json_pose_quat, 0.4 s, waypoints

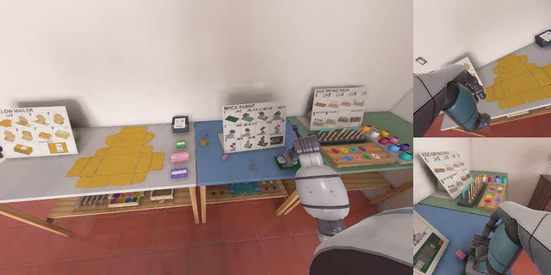R 502 -678 106, 47 -12 -87, -26 -97 0, 14, tips 25 34 134, 26 79 136, 9 56 78. L 589 478 394, 1 0 -100, -100 0 -1, 36, tips 21 -30 154, 30 -86 154, 5 -87 154. Base. Camera 170 -27 710, 69 -23 -69, -32 -95 0
{"right": {"position": [0.502, -0.678, 0.106], "rotation": [0.032, 0.959, -0.126, 0.250], "gripper": 0.014, "thumb": [0.025, 0.034, 0.134], "index": [0.026, 0.079, 0.136], "middle": [0.009, 0.056, 0.078]}, "left": {"position": [0.589, 0.478, 0.394], "rotation": [0.002, -0.708, 0.706, -0.004], "gripper": 0.036, "thumb": [0.021, -0.030, 0.154], "index": [0.030, -0.086, 0.154], "middle": [0.005, -0.087, 0.154]}, "base": [0.000, 0.000, 0.000]}

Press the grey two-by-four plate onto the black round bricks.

{"right": {"position": [0.501, -0.678, 0.101], "rotation": [0.032, 0.960, -0.126, 0.249], "gripper": 0.000, "thumb": [0.025, 0.045, 0.129], "index": [0.028, 0.066, 0.130]}, "left": {"index": [0.030, -0.087, 0.154]}}
